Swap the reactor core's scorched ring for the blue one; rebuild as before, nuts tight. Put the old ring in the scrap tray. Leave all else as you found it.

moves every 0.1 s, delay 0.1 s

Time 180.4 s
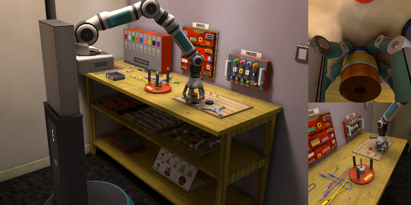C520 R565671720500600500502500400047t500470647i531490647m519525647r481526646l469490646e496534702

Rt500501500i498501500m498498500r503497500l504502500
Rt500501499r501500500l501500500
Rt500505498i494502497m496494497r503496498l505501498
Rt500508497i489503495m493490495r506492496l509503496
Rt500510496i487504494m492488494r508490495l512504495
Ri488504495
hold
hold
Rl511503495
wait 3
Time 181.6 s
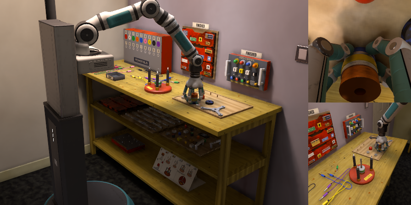C520 R565671720500600500502500400042t500472646i528491646m517524647r482525646l472491646e496534702

R500497499
R500494499
R499490500
R499485500
R499481500
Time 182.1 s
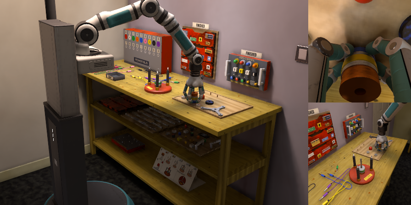C520 R565668720500600500502500400042t500472646i528491646m517524647r482525646l472491646e495533702

R498478499i489505495l511502495
R498473500500501500500
R498468502
R496464504
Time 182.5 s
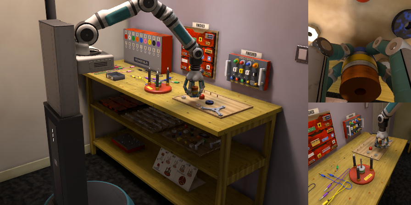C520 R565658720501600500501500400042t500472646i528491646m517524647r482525646l472491646e493527701

R494462506500501501500
R492461509
R489462512500502500500
R486464516
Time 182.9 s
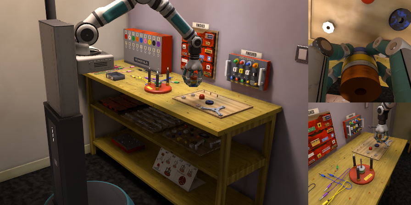C520 R562642723500600500500500400042t500472646i528491646m517524647r482525646l472491646e487517701

R483467519500501500500
R480471522500501501500
R479475526500502501500
R477480528
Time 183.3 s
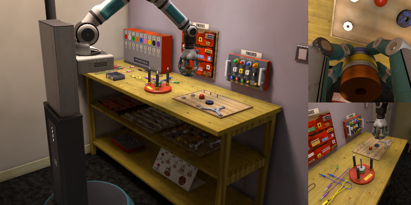C520 R555629732500600500498500400042t500472646i528491646m517524647r482525646l472491646e478507704

R475485529500501500500
R474489530501501500500
R474492531501501500500
R474494531500501500500
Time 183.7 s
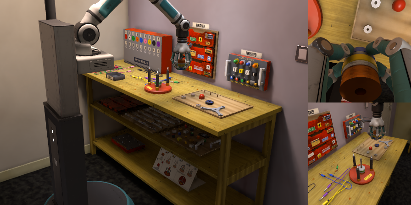C520 R545624745500600500496500400042t500472646i528491646m517524647r482525646l472491646e471502708

R474497531500501500500
R474498531t500508497i490505496l511502496
R474499531500501501500
R474499531
